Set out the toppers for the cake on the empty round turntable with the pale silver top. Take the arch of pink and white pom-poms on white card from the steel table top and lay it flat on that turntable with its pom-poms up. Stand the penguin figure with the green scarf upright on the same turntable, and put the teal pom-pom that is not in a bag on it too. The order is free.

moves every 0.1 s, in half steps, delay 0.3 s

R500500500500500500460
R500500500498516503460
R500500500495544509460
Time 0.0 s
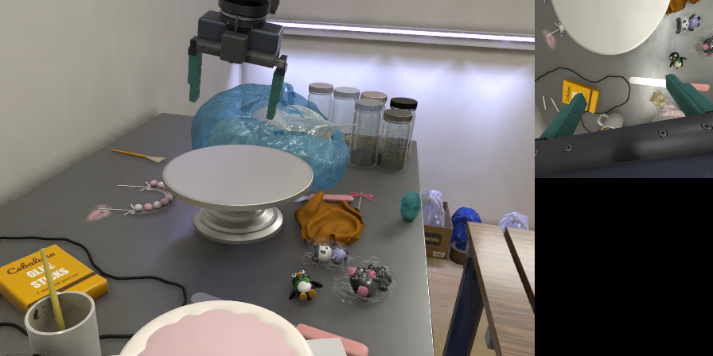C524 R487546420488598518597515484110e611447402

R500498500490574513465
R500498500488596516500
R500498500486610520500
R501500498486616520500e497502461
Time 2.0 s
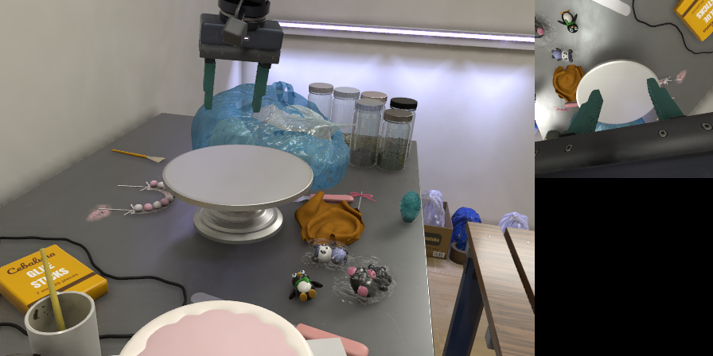C524 R486546420488598518401490488062e609448385

R428550560490536517500
R428552560486540520500
R431550560486540520500
R433550556486540520500
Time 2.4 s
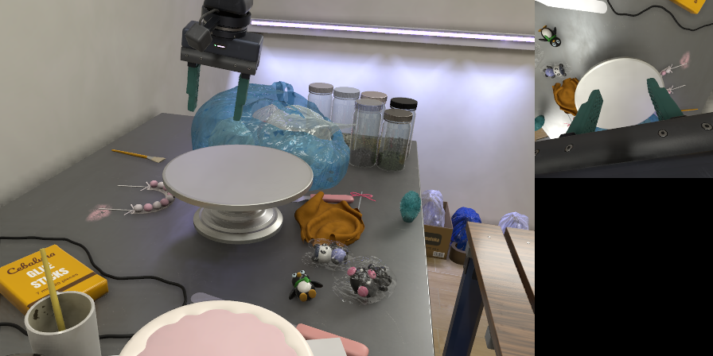C524 R478552428485598516402483511062e602452390

R433550556485540519500
R433550556485540519500
R432550558483540518500
R433550556483540518500
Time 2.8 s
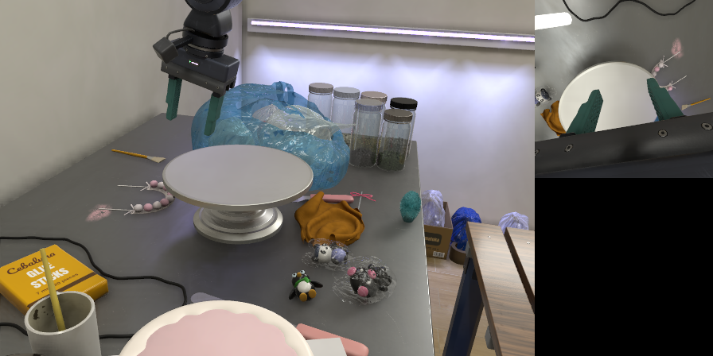C524 R466560437478597513410475535062e592460394

R433550556480540519500
R432550553480540519500
R434552554478540518500
R433554552479540516500
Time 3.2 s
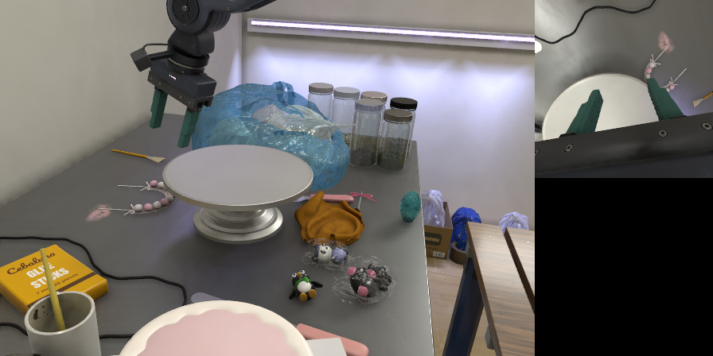C524 R454569447471595509424471558062e583469400

R437556554478540515500
R436558551478538515500
R440562553477538517500
R440564548475538516500
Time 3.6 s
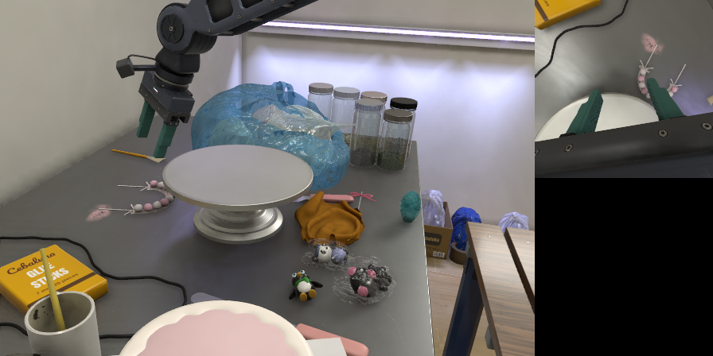C524 R443578456463593505443473577062e575480407

R440564548475538516500
R442566545474536513500
R441568547474536513500
R441574547472536512500
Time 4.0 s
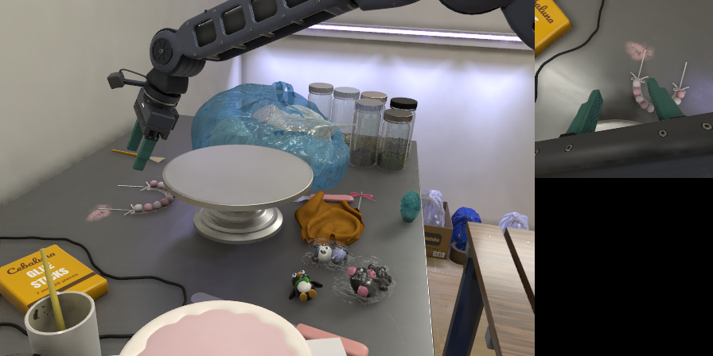C524 R432588464456590501464481591062e567493415

R444576546477532512500
R449576537483522509500
R463560527490512506500
R479536513
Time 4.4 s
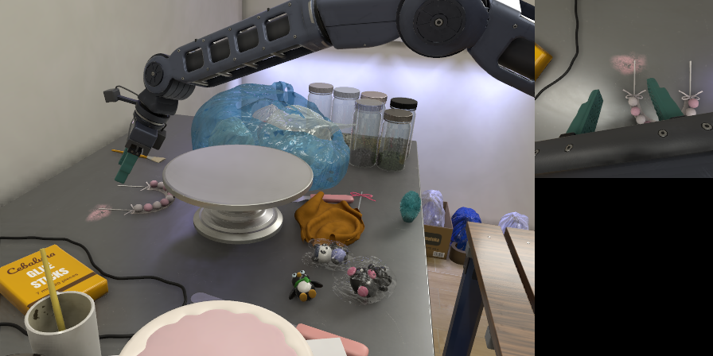C524 R422600472450587498485494599062e561508423

hold
hold
hold
R493518500
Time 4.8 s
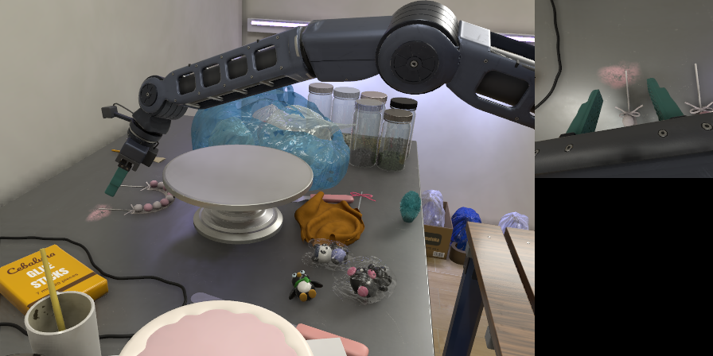C524 R417609476448585496493500600062e557523429

R488536500500502500500
R484554500
R485556498
R485550498
R489538498
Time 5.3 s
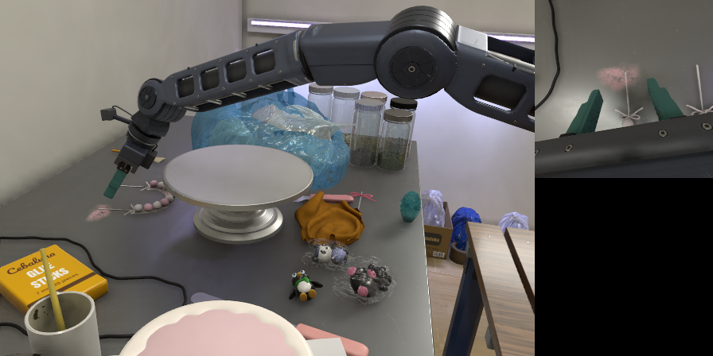C524 R416612477448585496493500600062e556526430

R494524499
hold
hold
hold
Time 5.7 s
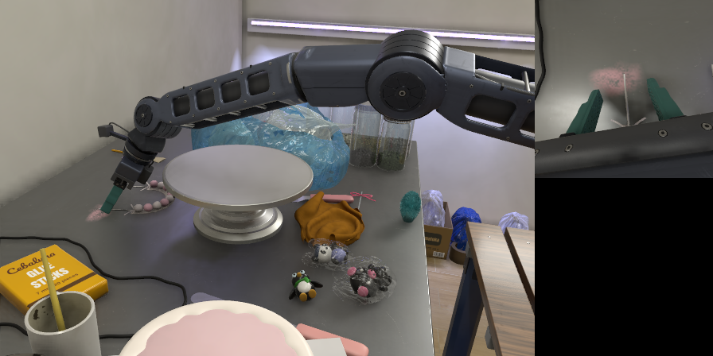C524 R413621476448585497494500600062e554535431

R500500500
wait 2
R500504500
R500506500
R500508500
R500506500
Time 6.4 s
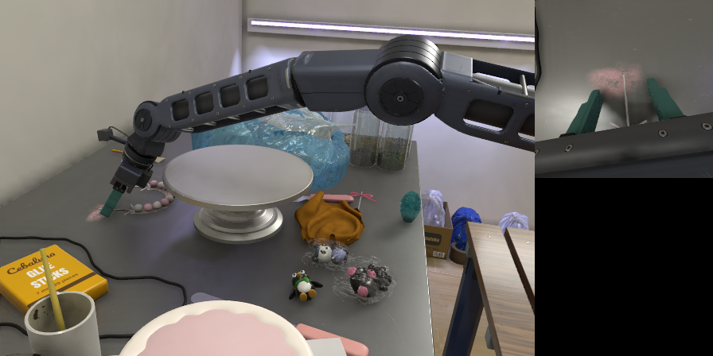C524 R413622476447585497494500600062e554536431

R500506500
R500500500
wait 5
R500500500500500500460
R500500500500500500460
R500500500500500500460
R500500500500500500460
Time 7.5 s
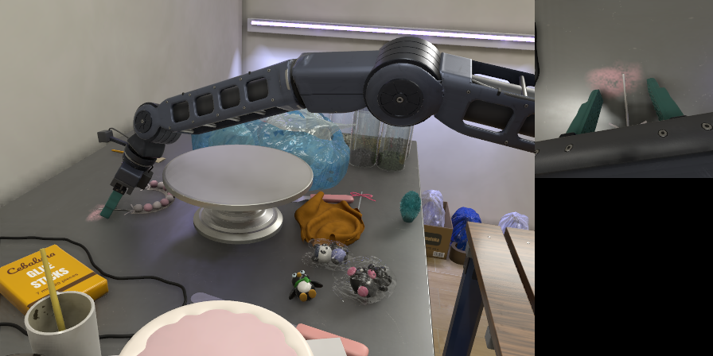C524 R413623476447585497494500600062e554537431

R500500500499500502463
hold
hold
hold
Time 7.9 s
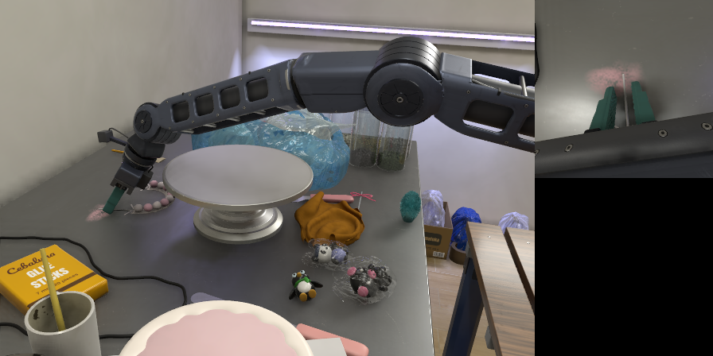C524 R413623476447585497494500600022e554537431

hold
hold
hold
hold
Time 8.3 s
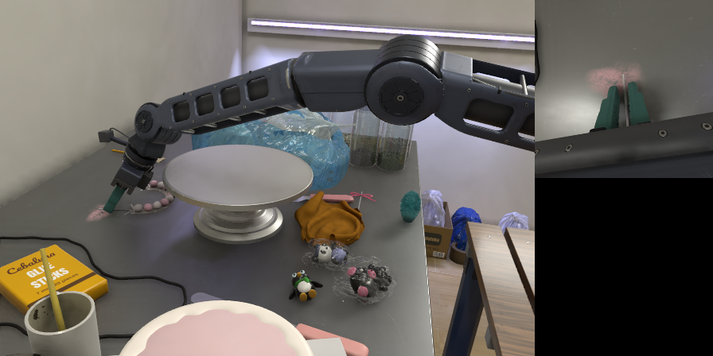C524 R413623477447585496494500600004e554536431

R500472500
R500442500
R500404500500498500500
R500382500501496498500
R503368499501494498500
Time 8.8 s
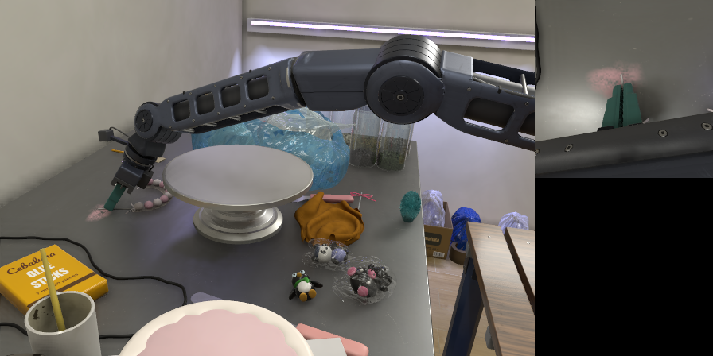C524 R413621476447585496494500600002e554536431

R507366500500492500500
R527376497500492500500
R550390494500492500500
R577408482500494500500
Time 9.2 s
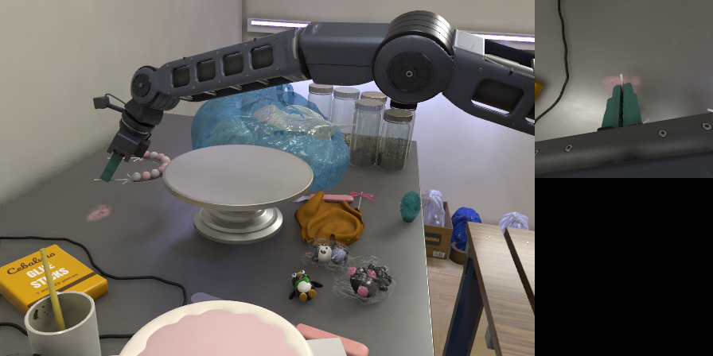C524 R413601476447585495491500600002e556527431

R600428470500494500500
R615448460
R622462453501496498500
R624478449e582370462
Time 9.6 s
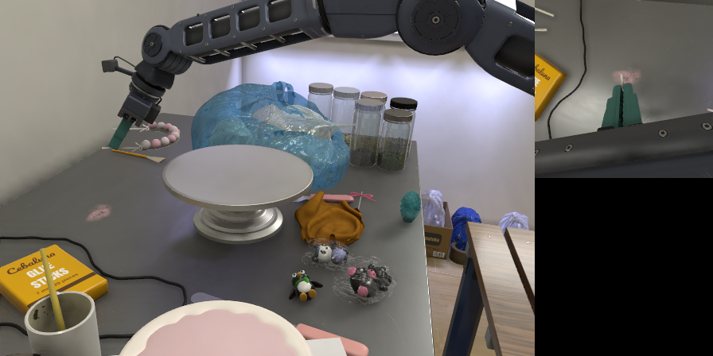C524 R422584475447584493487500599002e562508429

R623490446e580386465
R623508446e576400472
R619522446e571416481
R601536452e556438491
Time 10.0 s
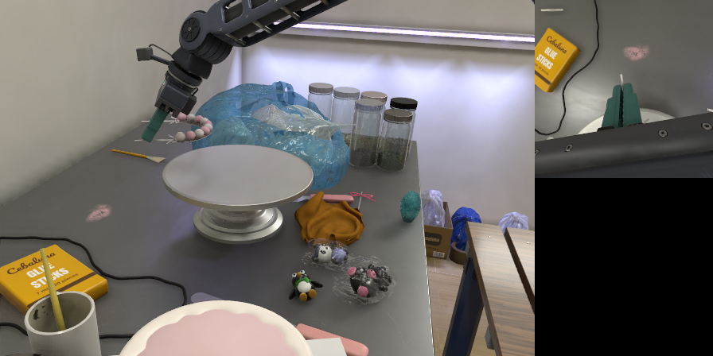C524 R442577467447584492485500599002e576482423

R579542463e539460500
R550532478e521480503
R525518489e508492502
hold
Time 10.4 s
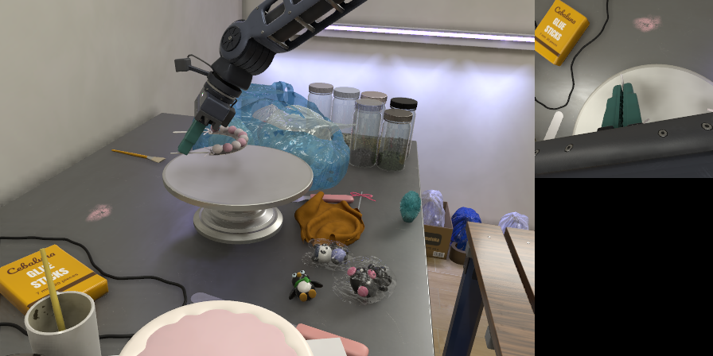C524 R461581458447584493485499599002e589467420

hold
hold
R498520499
R498538499497500501500
R500548500
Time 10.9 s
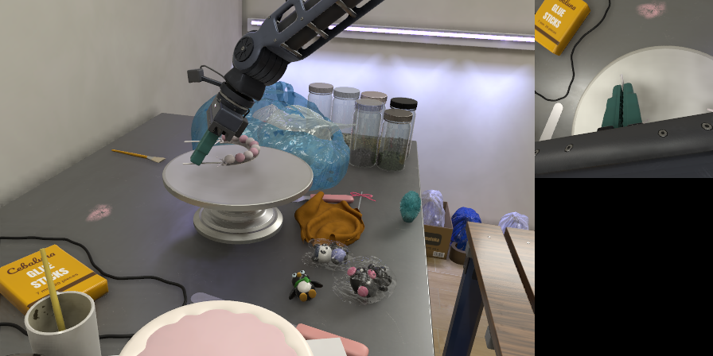C524 R465584456447585492485500599002e591464420

R500540500
R502526501
hold
R500502500
